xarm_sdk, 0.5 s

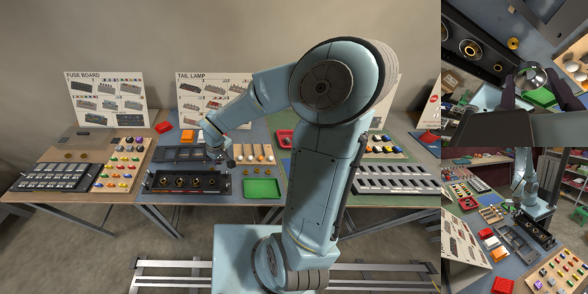R 381 212 105, 0 0 -100, 79 -62 0, 46. Base. Camera 18 186 615, 66 1 -76, 2 -100 0
arm.set_servo_cartesian([380.6, 212.2, 105.1, -179.9, 0.1, 51.8])
arm.set_gripper_position(548)
base.move(0.0, 0.0, 0.0)

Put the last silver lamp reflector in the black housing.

arm.set_servo_cartesian([322.7, 253.5, 85.8, -179.9, 0.2, 54.5])
arm.set_gripper_position(448)
